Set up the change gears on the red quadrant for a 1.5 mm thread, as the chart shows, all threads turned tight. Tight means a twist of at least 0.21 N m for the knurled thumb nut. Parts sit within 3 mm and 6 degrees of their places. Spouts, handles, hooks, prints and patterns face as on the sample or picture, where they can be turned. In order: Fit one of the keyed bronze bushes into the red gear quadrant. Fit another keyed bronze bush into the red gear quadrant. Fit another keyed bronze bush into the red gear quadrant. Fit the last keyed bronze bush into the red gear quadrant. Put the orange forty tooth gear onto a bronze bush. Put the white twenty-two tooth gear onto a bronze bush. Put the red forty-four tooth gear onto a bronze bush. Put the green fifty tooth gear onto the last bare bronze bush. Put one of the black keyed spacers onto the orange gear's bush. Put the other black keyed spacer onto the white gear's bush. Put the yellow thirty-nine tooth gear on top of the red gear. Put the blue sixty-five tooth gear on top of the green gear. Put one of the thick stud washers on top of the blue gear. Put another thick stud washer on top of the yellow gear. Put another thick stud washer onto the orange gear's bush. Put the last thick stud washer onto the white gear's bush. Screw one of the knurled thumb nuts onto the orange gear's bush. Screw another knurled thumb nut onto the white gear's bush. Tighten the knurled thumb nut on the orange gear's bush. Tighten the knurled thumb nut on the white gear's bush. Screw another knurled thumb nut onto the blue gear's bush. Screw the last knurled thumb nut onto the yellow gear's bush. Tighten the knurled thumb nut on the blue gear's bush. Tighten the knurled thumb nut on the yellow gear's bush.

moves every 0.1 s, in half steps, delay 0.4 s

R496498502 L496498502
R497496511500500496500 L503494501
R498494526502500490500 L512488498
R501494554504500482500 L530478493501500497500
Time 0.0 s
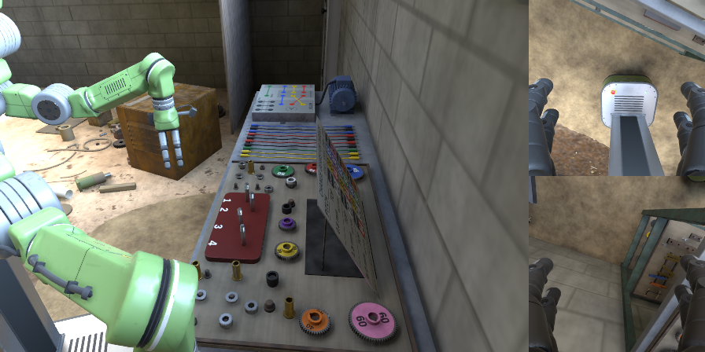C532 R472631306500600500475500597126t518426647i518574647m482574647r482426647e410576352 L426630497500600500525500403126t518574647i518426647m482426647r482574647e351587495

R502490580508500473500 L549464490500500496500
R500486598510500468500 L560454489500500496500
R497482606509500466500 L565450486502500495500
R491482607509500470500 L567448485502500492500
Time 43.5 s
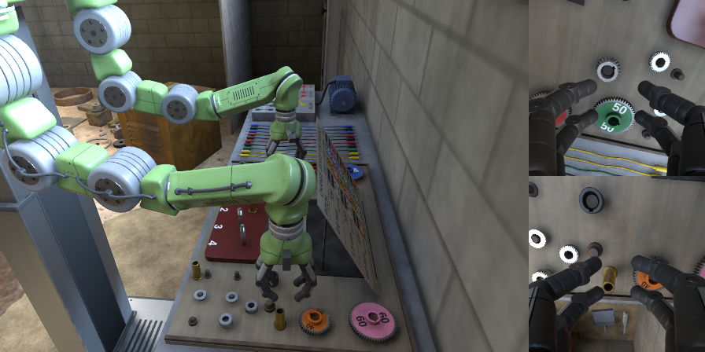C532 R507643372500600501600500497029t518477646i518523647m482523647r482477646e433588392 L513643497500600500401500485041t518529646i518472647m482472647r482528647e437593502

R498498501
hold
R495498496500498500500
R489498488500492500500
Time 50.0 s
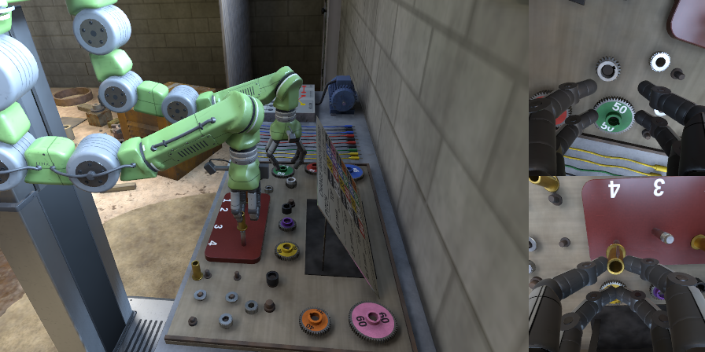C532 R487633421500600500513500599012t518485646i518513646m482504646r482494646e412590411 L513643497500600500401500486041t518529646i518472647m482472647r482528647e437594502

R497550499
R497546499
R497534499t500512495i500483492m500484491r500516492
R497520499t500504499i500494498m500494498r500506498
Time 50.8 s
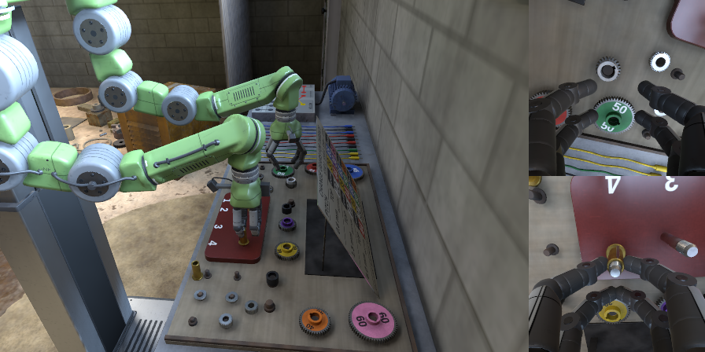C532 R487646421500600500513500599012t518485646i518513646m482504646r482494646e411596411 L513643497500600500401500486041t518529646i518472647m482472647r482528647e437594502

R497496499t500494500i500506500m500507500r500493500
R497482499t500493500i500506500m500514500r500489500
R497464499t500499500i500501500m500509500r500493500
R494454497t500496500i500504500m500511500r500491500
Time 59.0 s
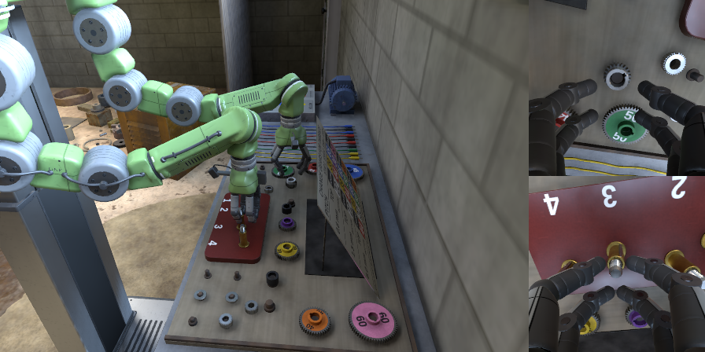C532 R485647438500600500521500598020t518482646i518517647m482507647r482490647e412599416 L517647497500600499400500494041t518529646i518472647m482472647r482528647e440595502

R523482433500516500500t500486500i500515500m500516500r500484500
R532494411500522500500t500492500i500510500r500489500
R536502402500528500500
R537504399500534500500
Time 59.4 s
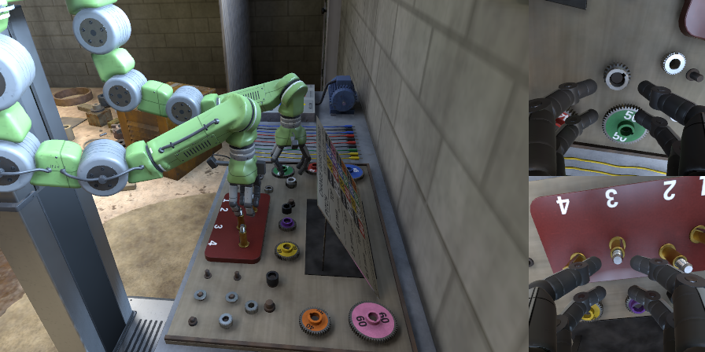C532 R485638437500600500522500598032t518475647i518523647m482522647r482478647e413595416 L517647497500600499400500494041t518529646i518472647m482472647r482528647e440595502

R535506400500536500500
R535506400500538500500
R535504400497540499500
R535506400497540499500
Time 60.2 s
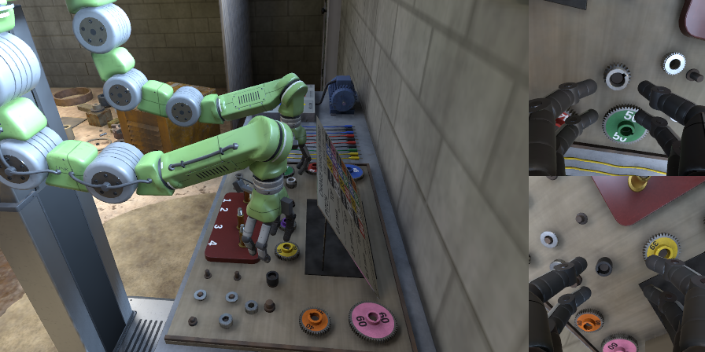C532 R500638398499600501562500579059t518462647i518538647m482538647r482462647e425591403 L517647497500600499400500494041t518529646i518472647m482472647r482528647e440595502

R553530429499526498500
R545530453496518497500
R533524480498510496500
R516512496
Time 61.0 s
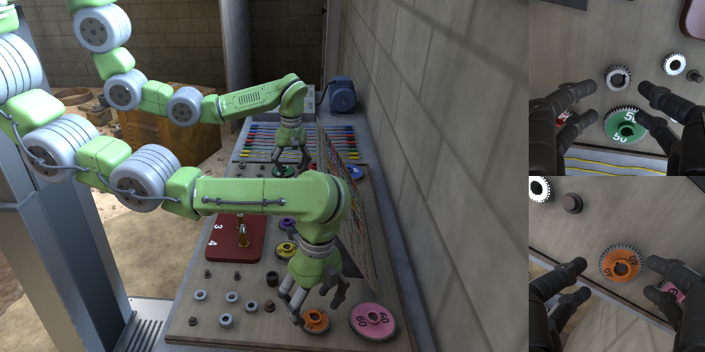C532 R519647366499600501588500547059t518462647i518538647m482538647r482462647e445584388 L517647496500600500400500494041t518529646i518472647m482472647r482528647e440595502

hold
R498508501 L498508501
R496518502 L496520502
R496530502 L496532502
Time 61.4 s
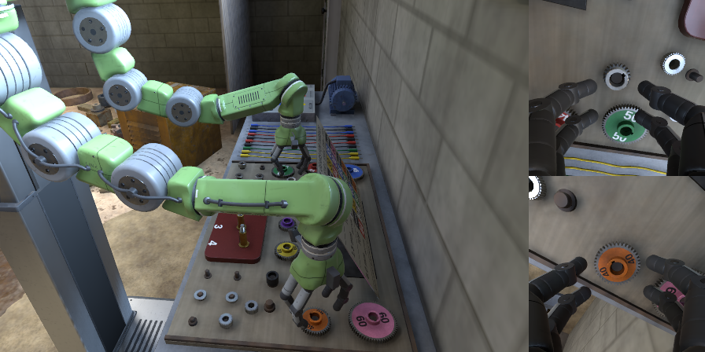C532 R520647366500600500588500547059t518462647i518538647m482538647r482462647e445584388 L516647496500600499400500494041t518529646i518472647m482472647r482528647e440595502

R498536501 L498538501
R496534502 L498532501
R496524502 L498524501
R496512500 L498512501
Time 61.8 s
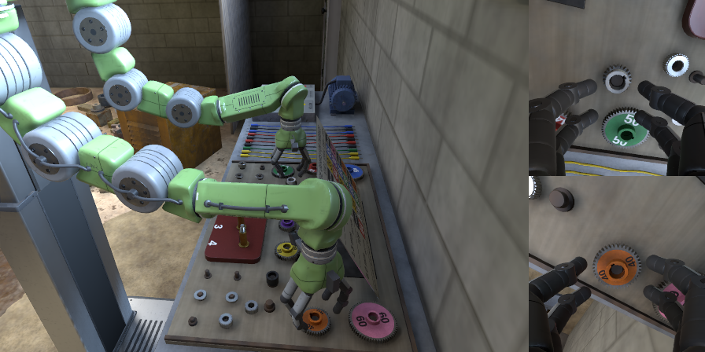C532 R520650366500600500588500547059t518462647i518538647m482538647r482462647e445585388 L516650496500600499400500494041t518529646i518472647m482472647r482528647e440596502

hold
hold
Rt500503500i500497500m500497500r500503500 Lt500498500i500503500m500503500r500497500
Rt500505500i500495500m500495500r500505500 Lt500495500i500505500m500505500r500495500
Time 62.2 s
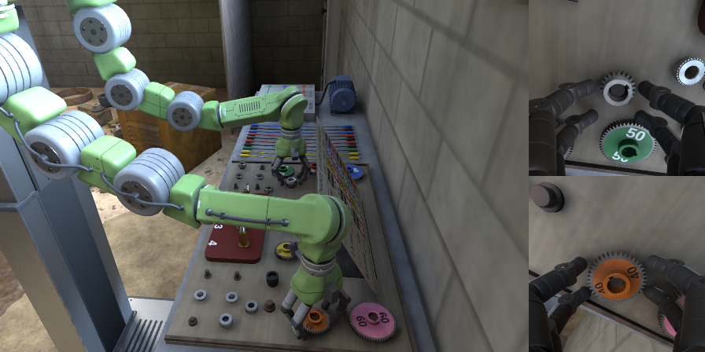C532 R520657366500600500588500547059t518462647i518538647m482538647r482462647e446587388 L517657497500600499400500494041t518529646i518472647m482472647r482528647e439599502

R498498501t500505500i500495500m500495500r500505500 Li500505500m500505500r500495500
Rt500505500i500495500m500495500r500505500 Lt500495500i500505500m500505500r500495500
Rt500505500i500495500m500495500r500505500 Lt500495500i500505500m500505500r500495500
Rt500505500i500495500m500495500r500505500 Lt500495500i500505500m500505500r500495500
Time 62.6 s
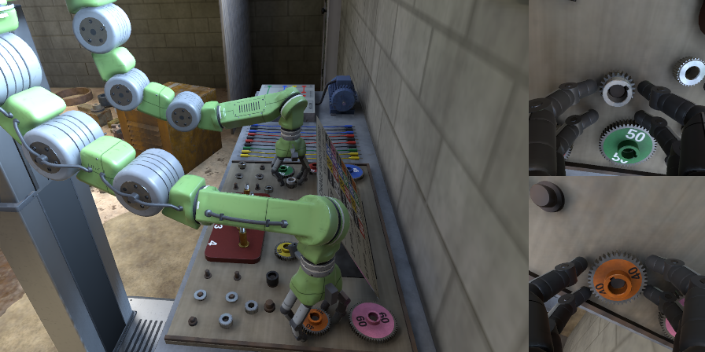C532 R520657366500600500588500547057t518463647i518537647m482537647r482463647e446587388 L517657497500600499400500494039t518528646i518473647m482473647r482527647e439599502

Rt500500499i500499500m500499500r500506500 Lt500501500i500500499m500505500r500495500
Rt500511497i500484496m500484496r500516496 Lm500505500r500495500
Rt500522493i500468489m500468489r500531489 Lm500505500r500495500
Rt500531488i500457480m500456480r500542480 Lm500505500r500495500
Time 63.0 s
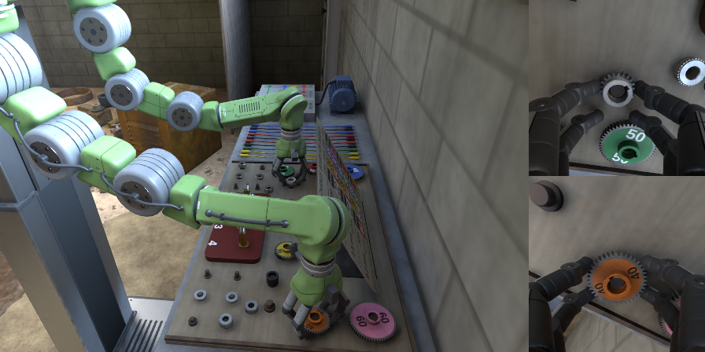C532 R520657366500600500588500547047t518469647i518532647m482532647r482468647e446587388 L517657497500600499400500494029t518523647i518477647m482479647r482521647e439599502

Li500499501m500505500r500495500
Ri500459481m500459481 Lm500505500r500495500
Lm500505500r500495500
Rr500540481 Lm500505500r500495500
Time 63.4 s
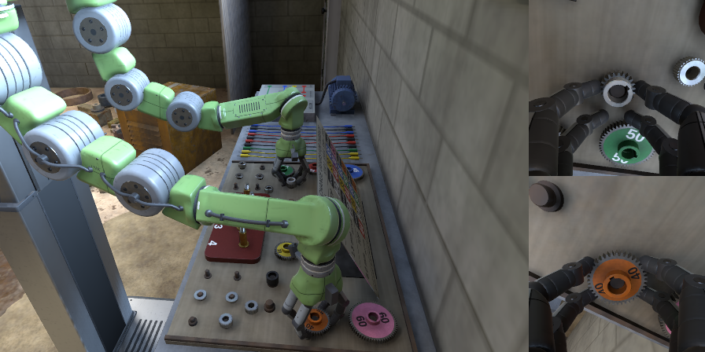C532 R520658366500600500588500547042t519471646i518529646m482529647r482471647e446587388 L517657497500600499400500494031t518524647i518477646m482484647r482516647e439599502

Lm500506500r500494500
Lt500499499i500502499m500501499r500499499
Lt500487496i500518494m500515492r500485492
Lt500498500i500503500m500503500r500497500
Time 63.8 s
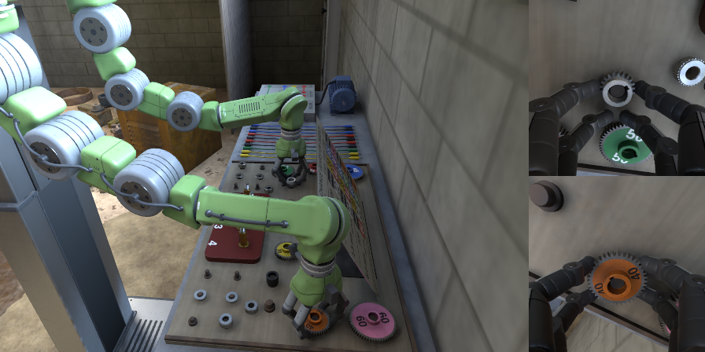C532 R520658366500600500588500547041t519472646i518529646m482529646r482472646e446587388 L517657497500600499400500494032t518524647i518476647m482490647r482510647e439599502

Lt500496499i500507498m500507497r500493497
Lt500485494i500523491m500521488r500479488
Lt500474488i500537481m500535475r500465475
Lt500472487i500539479m500537473r500463473
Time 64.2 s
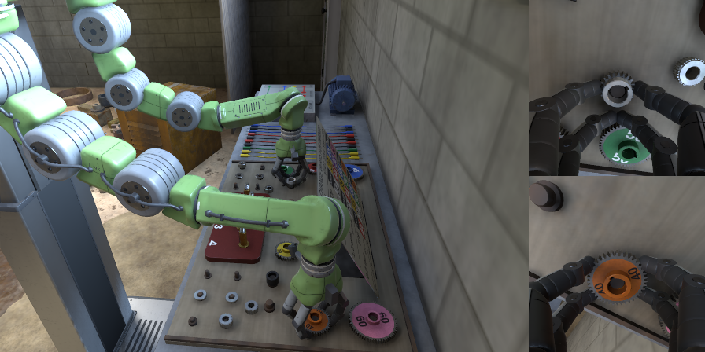C532 R520658366500600500588500547041t519472646i518529646m482529646r482472646e446587388 L517657497500600499400500494028t518522646i518478646m482494645r482506645e439599502

Li500539479
hold
Lt500473487
hold
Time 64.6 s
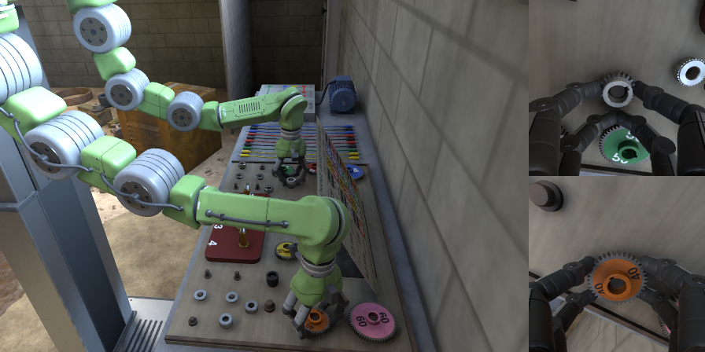C532 R520658366500600500588500547041t519472646i518529646m482529646r482472646e446587388 L517657497500600499400500494026t518521646i518479646m482495645r482505645e439599502

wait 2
R496494502
R496486502
R498476501
R498470501
R496470502
hold
R496492502
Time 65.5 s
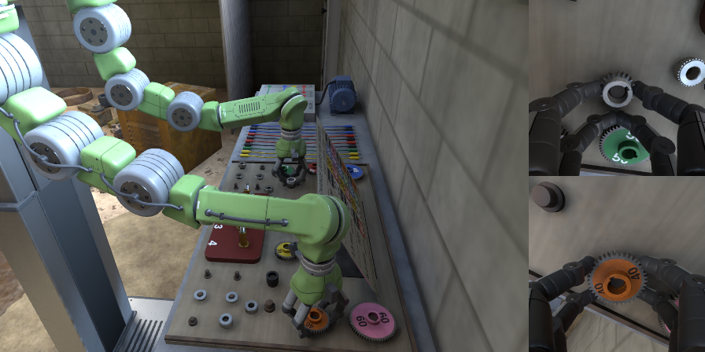C532 R520656366500600500588500547041t519472646i518529646m482529646r482472646e445587388 L517657497500600500400500494025t518521646i518479646m482495645r482505645e439599502

hold
R497496499
hold
Rt499528489i501459481m501459480r501540481
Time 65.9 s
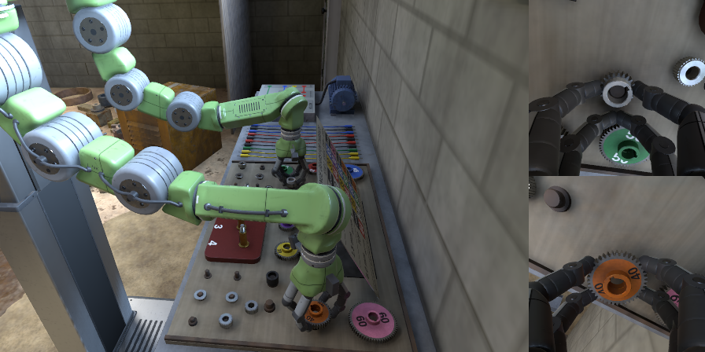C532 R520652366500600500588499547041t519472646i518529646m482529646r482472646e445586388 L517657497500600499400500494025t518521646i518479646m482495645r482505645e439599502

hold
Ri501459481m501459480r501540481 L496496500
Ri501459481m501459481r501540481 L496488500
Ri501459481m501459481r501540481 L498478501
Ri501459481m501459481r501540481 L498472501
Ri501459481m501459481r501540481 L498474501
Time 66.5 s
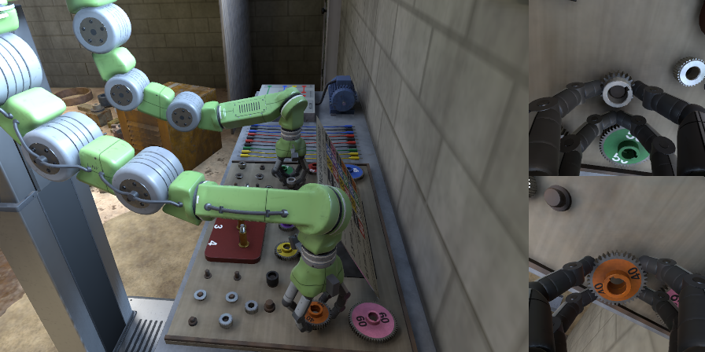C532 R520652366500600500588500547041t519472646i518529646m482529646r482472646e445586388 L517657497500600500400500494025t518521646i518479646m482495645r482505645e439599502

Ri501459481m501459481r501540481 L496484502
Ri501459481m501459481r501540481
Ri502459481m502459481r502540481
Ri502459481m502459481r502540481 L497498499
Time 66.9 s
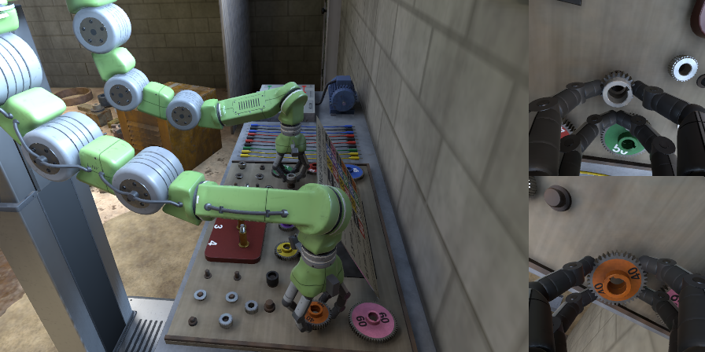C532 R520652366500600500588500547041t519472646i518529646m482529646r482472646e445586388 L517653496500600499400500494025t518521646i518479646m482495645r482505645e439598502

R495496503i502459481m502459481r502540481 L495496498500502500500
R484492513i502459481m502459481r502540481 L486490491500504500500
R470486529500498500500i502459481m502459481r502540481 L471482479500508500500
R448478550500496500500i502459481m502459480r502540481 L449470464500516500500
R429472567498494501500i502459481m502459480r502540481 L429458452500526500500
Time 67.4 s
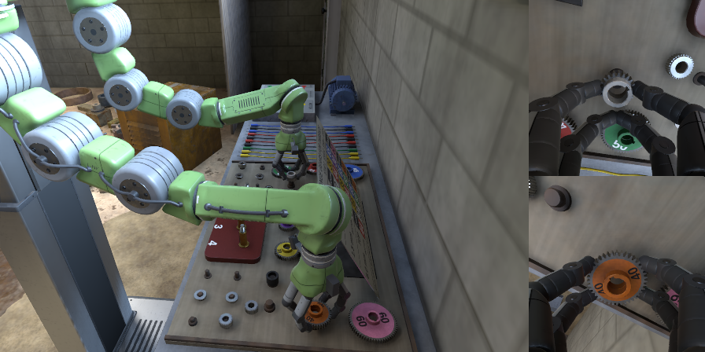C532 R520652366500600500588500547041t519472646i518529646m482529646r482472646e445586388 L517652497500600500400500494025t518521646i518479646m482495645r482505645e439597502

R420470576498492501500i502459481m502459480r502540481 L421454445500532500500
R422470580500490500500i502459481m502459481r502540481 L419454441500534500500
R427470584501488502500i502459481m502459481r502540481 L422458442501534502500
R432470586502488504500i502459481m502459481r502540481 L429464447501530502500
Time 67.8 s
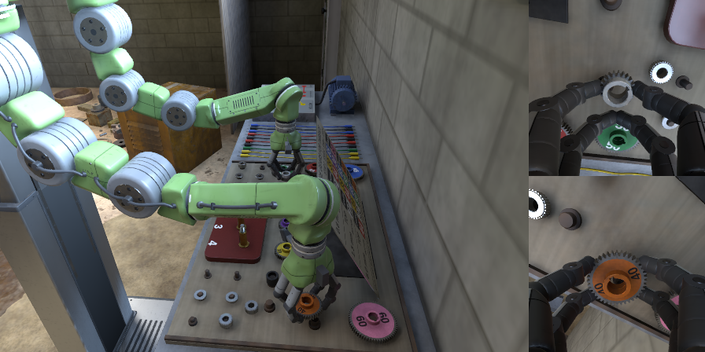C532 R516651370500600500588500548041t519472646i518529646m482529646r482472646e439591392 L513649493500600500400500499025t518521646i518479646m482495645r482505645e434598501

R440472591501490502500i502459481m502459481r502540481 L443478456499522503500
R446472594501490502500i502459481m502459480r502540481 L458494468499514503500
R455470599501490502500i502459481m502459480r502540481e480498517 L475514484e482496500
R465474596501492502500i502459481m502459481r502540481 L490528494e489504501
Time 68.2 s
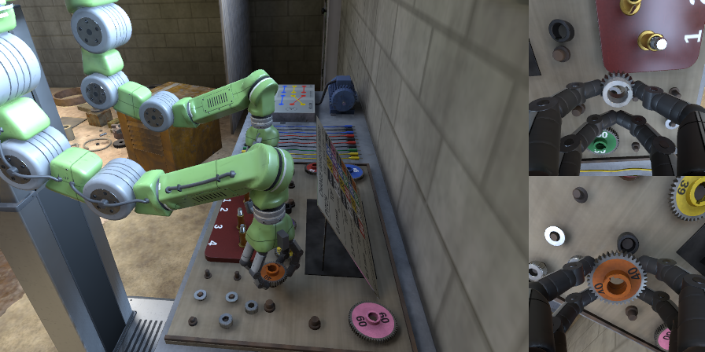C532 R498644388501600499584499554041t519472646i518529646m482529646r482472646e423598400 L494639480501600500403501525025t518521646i518479646m482495645r482505645e421597498

R473486585501494502500i502459481m502459481r502540481 L497536499e496514502
R480500565501496502500i502459481m502459481r502540481 L498536501
R488516538i502459481m502459480r502540481 L498532501
R494528514i502459481m502459480r502540481 L498526501
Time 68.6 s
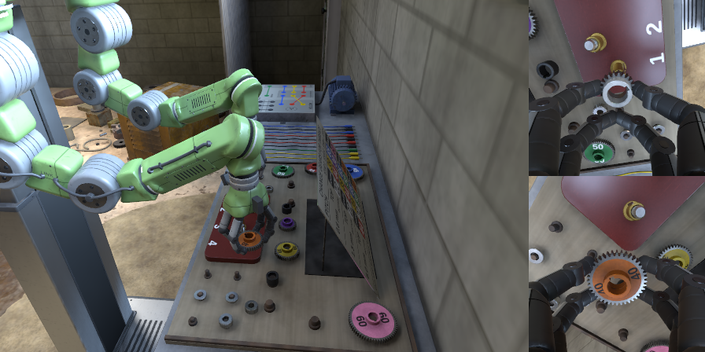C532 R487638408501600500580499560041t519472646i518529646m482529646r482472646e413599407 L485637472500600500407500536025t518521646i518479646m482495645r482505645e415595497

R496534502i502459481m502459481r502540481 L498514501499500498500
R497536499i502459481m502459481r502540481 L497504499
R499532498i502459481m502459481r502540481 L497500499
R497526499i502459481m502459480r502540481
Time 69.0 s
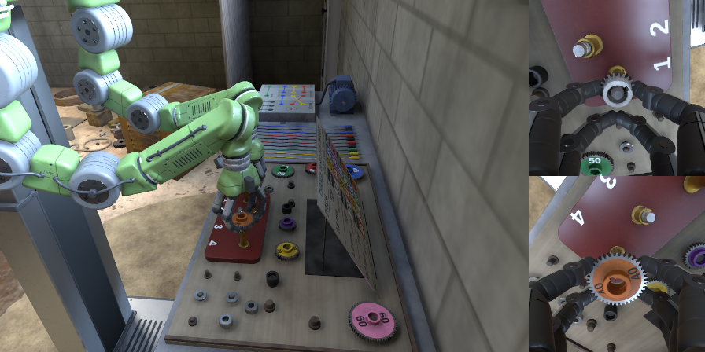C532 R482638422500600500578500563041t519472646i518529646m482529646r482472646e410600411 L485645472499600500407499536025t518521646i518479646m482495645r482505645e414599497

R498516501i502459481m502459480r502540481
Ri502459481m502459481r503540481
Ri503459481m503459481r503540481
Ri503459481m503459481r503540481
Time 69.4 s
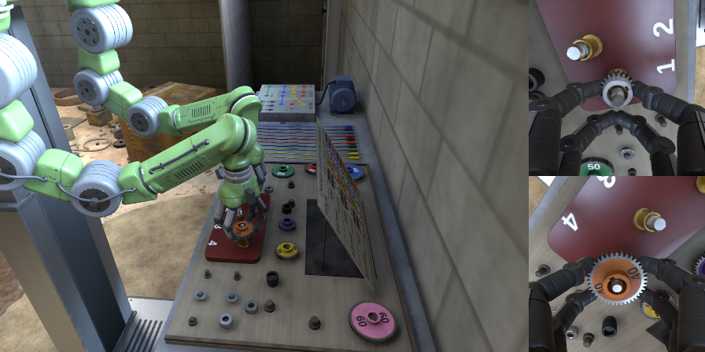C532 R482645422500600500578500563041t519472646i518529646m482529646r482472646e409605411 L485647472500600500407500536025t518521646i518479646m482495645r482505645e414600498

R497498499i503459481m503459480r503540481 L498500501
R497508499i503459481m503459480r503540481 L498510501
R498520501t498528489i503459481m503459481r503540481 L497520499
R498526501i503459481m503459481r503540481 L497526499
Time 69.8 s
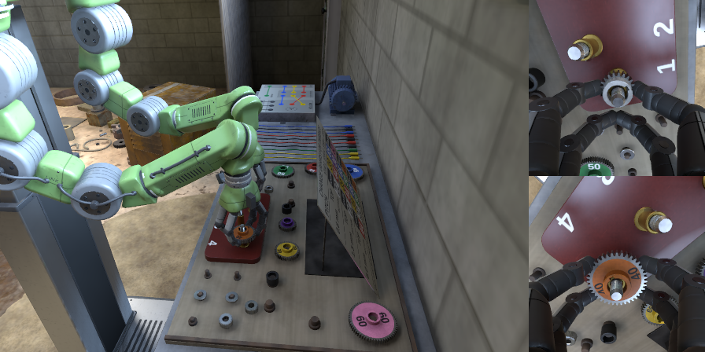C532 R483648422500600500578500563041t519472646i518529646m482529646r482472646e409607411 L485647472500600500407500536025t518521646i518479646m482495645r482505645e414600498

R498526501t499522493i502468488m502468488r502531488 L498526501t500479491i500531486m500529482r500471482
R497518499t500508498i501488497m501488497r501511497 L498518501t500493498i500511497m500511495r500489495
R497506499t501500500i500501500m500500501r500499500 Lt500501500i500499500m500499500r500501500
Rt500499500i500501500m500501500r500499500 L497500499t500501500
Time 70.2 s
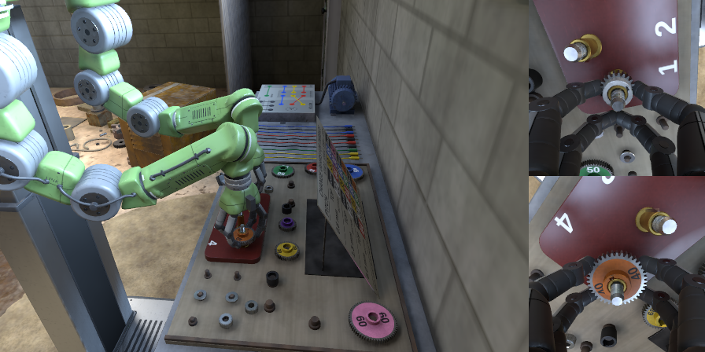C532 R482650422500600500578500563041t519472646i518529646m482529646r482472646e409608411 L485650472500600500407500536025t518521646i518479646m482495645r482505645e413601498

Rt500499500i500501500m500501500r500499500 Lt500501500i500499500m500499500r500501500
R498500501t500498500i500501500m500502500r500499500 Lt500502500i500499500m500499500r500501500
R498496501t500495500i500505500m500506500r500494500 L498496501t500506500i500495500m500493500r500507500
R498480501t500494500i500506500m500507500r500493500 L498480501t500510500i500490500m500484500r500516500
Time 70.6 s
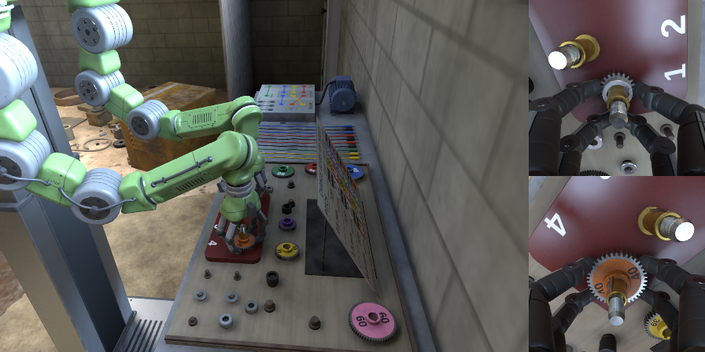C532 R483654422500600500578500563044t519470646i518530646m482530647r482470646e408610411 L485654472500600500407500536028t518522646i518478646m482494646r482506646e413603498

R497460499t499502500i500498500m500497500r500502500 L498460501t500503500i500498500m500487500r500513500
R497436499m500495500 L498436501t500505500i500495500m500485500r500515500
R499420498500498500500m500495500r500505500 L498424501500502500500t500508500i500492500m500485500r500515500
R508432494500490500500t500505500i500495500m500495500r500505500 L505434504500512500500t500514500i500486500m500482500r500518500
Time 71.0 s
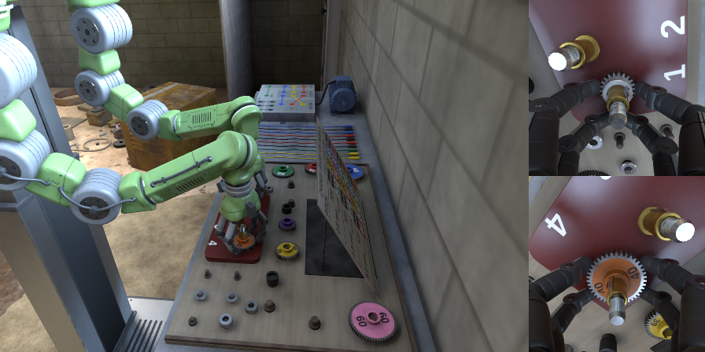C532 R482654422500600500578500563049t519467646i518533646m482533647r482467647e408610411 L485654472500600500407500536034t518525646i518476647m482491646r482509646e413603498

R517460484498478501500t500505500i500495500m500495500r500505500 L513460511501524502500t500512500i500487500m500485500r500515500
R537488467498452501500t500501500i500499500m500499500r500501500 L528482523501550502500t500506500i500493500
R554506453500426500500t500511497i500484495m500483495r500517495 L542496532500576500500t500500501i500499500
R553518442500412500500t500501500i500498500m500499500r500502500e527494490 L547504536500590500500t500497500e530474505
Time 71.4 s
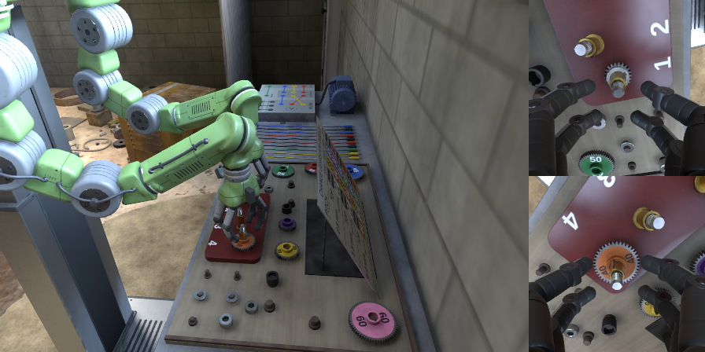C532 R483642422501600500578499563047t518468646i518532647m482531647r482468647e410604411 L485642472500600499407501536049t518534646i518469647m482474646r482526646e414598498

R540524438500406500500t500507498i500489497m500489497r500511497e517500489 L543508534500594500500t500497500e530474505
R518532432500404500500t500496502i500506502m500506502r500494502 L537506530499596498500
R501536429500412500500m500505501 L533506528501596497500
R490530442499436498500 L533504528501596497500
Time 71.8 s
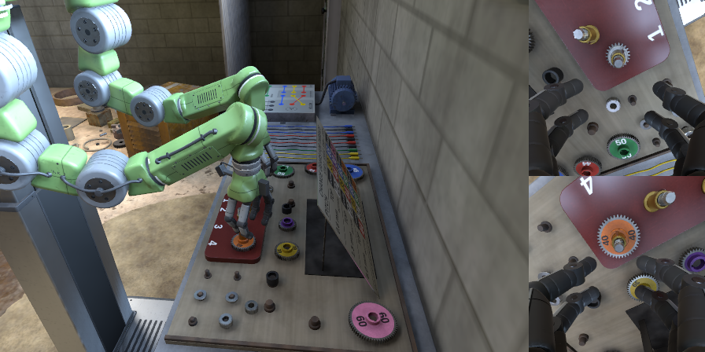C532 R490638415500600500552500585036t518473646i518526646m482526646r482474646e417598410 L491636477500600500425500566071t518544646i518457647m482460646r482540646e419592498

R487522462499462498500 L532506526499596498500
R490512481499482498500 L532506526499596498500
L532506526499596498500
L530506527502596499500
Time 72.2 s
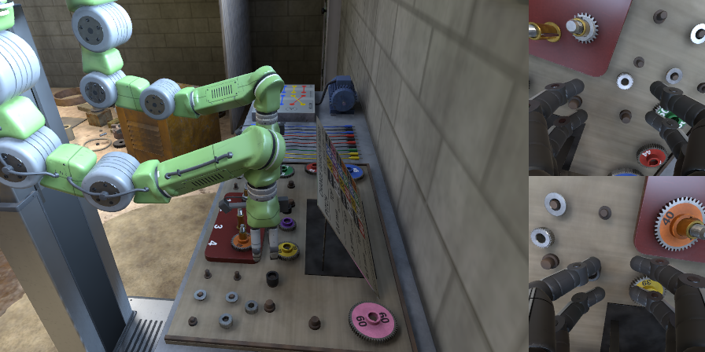C532 R496644401499600500487499599032t518475646i518524646m482523646r482477646e420597405 L500638484499600500486500599067t518541646i518458647m482459646r482541646e425587499

L529506525502594499500
L528506523499594498500
L528506523499596498500
L529506525499596498500e531496506
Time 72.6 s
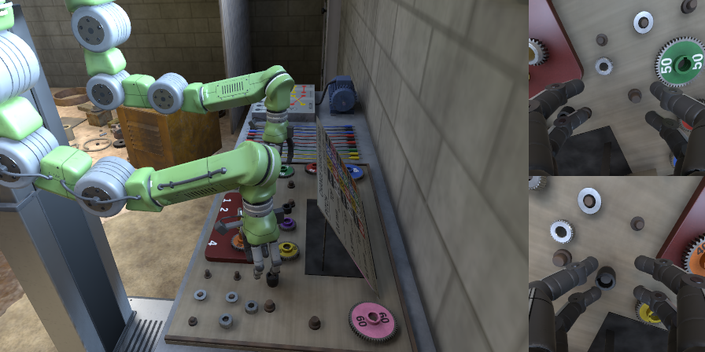C532 R494648396500600500469500595036t518474647i518526646m482526646r482474646e418599403 L507640489500600499555501584067t518541646i518458647m482459646r482541646e431584500

L531504524501596497500e532500508
Re504500500 L531506524501596497500e533504507
Re504494500 L532504526499596498500e534500509
Re503494501 L533506528500596500500e537500510
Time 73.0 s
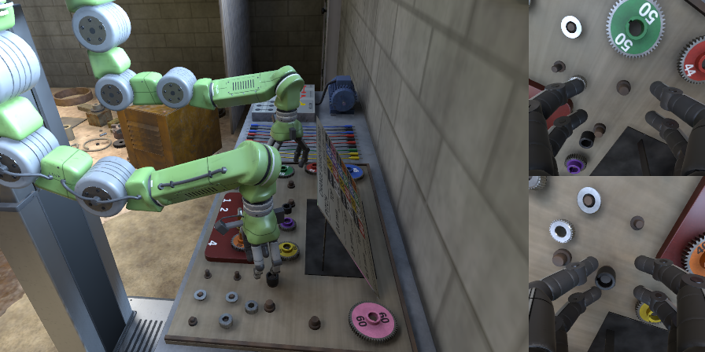C532 R494648396500600500469500595036t518474647i518526646m482526646r482474646e418599403 L514642495499600500596501528067t518541646i518458647m482459646r482541646e437580501

L534506530501596497500
L535508531501594497500
Re500468500 L537508530499594498500e543500513
L543508534500594500500e549500515
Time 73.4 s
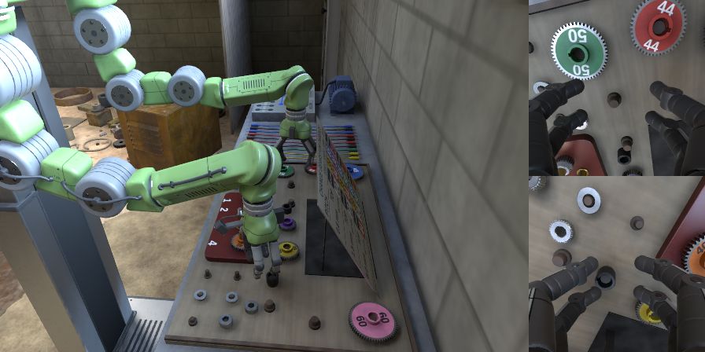C532 R494648396500600500469500595036t518474647i518526646m482526646r482474646e418599403 L521643500499600499591500459067t518541646i518458647m482459646r482541646e444580503

L544508536499590498500
L537508530499570498500
L527502522501546497500
L513502511501524497500
